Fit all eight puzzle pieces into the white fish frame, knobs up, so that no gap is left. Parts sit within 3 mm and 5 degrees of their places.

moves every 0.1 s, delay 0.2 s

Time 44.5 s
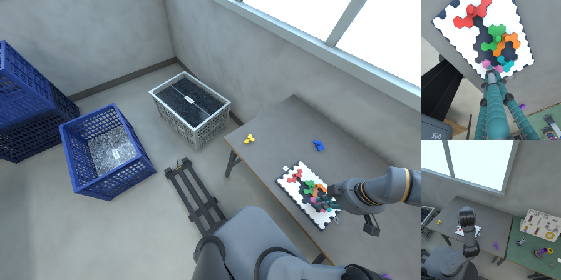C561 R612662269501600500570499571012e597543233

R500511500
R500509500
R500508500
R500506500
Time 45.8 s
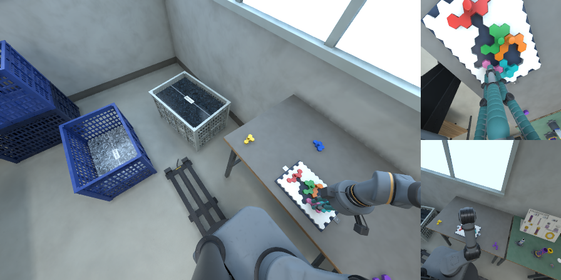C561 R611669269501600500570499571019e600547238

hold
R500492500
R499483502500500500513
R494480509
R487483518
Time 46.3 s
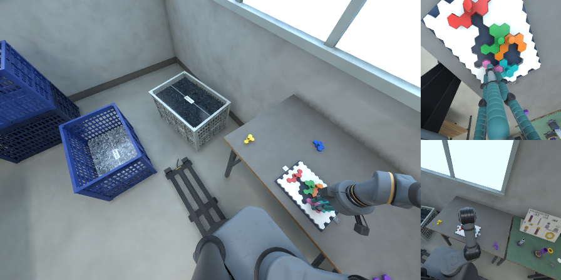C561 R611667269501600500570499571019e598545235

R479488530
R472491540
R469495544
R469498545
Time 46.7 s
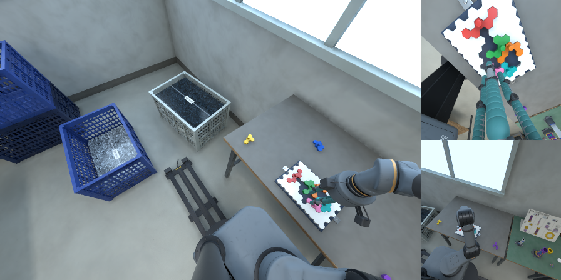C561 R606661277501600500570499571032e595544237

R469500545
R469500545501499500500
R469500545
R469499544
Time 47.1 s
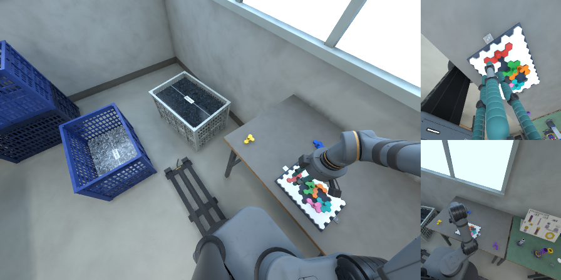C561 R593659296501600500570500571032e590546251

R469500544
R469500545
R469500545e483517532
R469500545501499500500e482518532
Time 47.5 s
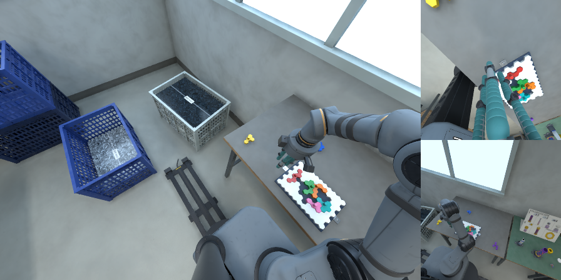C561 R579659314501600500570499571032e583551267

R469500544e480516534
R469501545
R470504543
R473507539
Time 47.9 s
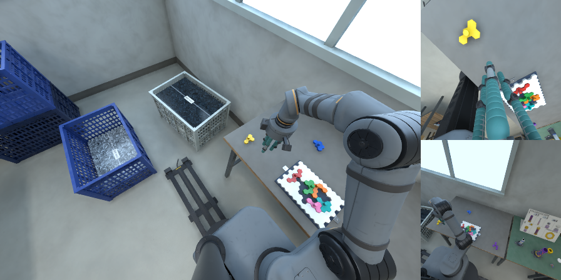C561 R565659334501600500569500572032e575558282

R479509531
R485511522
R492510512
R498507504
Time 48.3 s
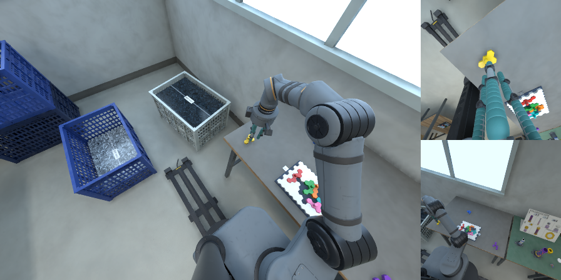C561 R552662351501600499569500572032e565568298

R500503501
R500501500
hold
hold
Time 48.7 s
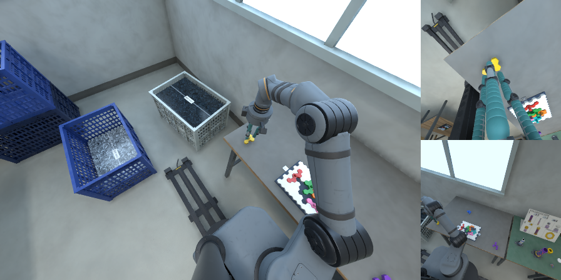C561 R551665353501600500569499572032e564569300

R500508499
R500515499500499500490
R500515500
R500510500
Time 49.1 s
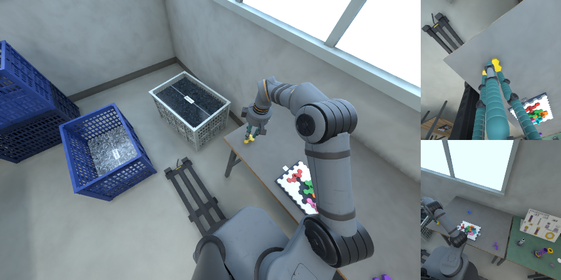C561 R551667353501600500569499572032e564569300

R499505499
hold
R500500500
R501500501500500500478
